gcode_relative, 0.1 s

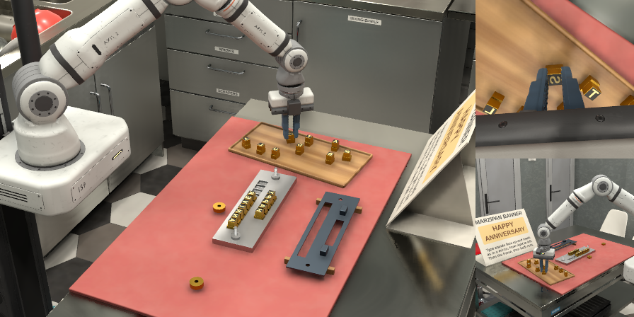R 507 435 916, 1 0 -100, 83 56 1, 15. Base. Camera 1153 -1273 1982, -36 77 -53, 91 41 -2

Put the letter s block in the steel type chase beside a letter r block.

G91 G1 X-0.1 Y0.0 Z5.7 A0.0 B0.0 C0.0 S9.6
